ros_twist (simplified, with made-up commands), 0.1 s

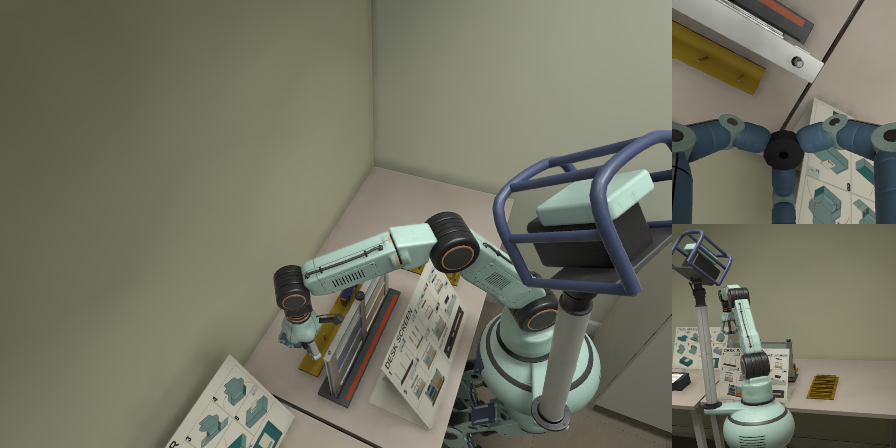R 501 250 276, -1 0 -100, 22 98 0, 21, tips 0 -19 131, 16 9 131, -15 9 131. Base. Camera 213 721 1266, 24 -65 -72, -96 -27 -8

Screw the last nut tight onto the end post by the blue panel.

twist: {linear: {x: -0.171, y: -0.019, z: -0.013}, angular: {x: -0.02, y: -0.01, z: 0.53}}
gripper: {position: 0.007}
thumb: {thumb_x: 0.000, thumb_y: 0.000, thumb_z: 0.000}
index: {index_x: 0.000, index_y: 0.000, index_z: 0.000}
middle: {middle_x: 0.000, middle_y: 0.000, middle_z: 0.000}
cmd_vel: {linear: {x: 0.000, y: 0.000}, angular: {z: 0.00}}
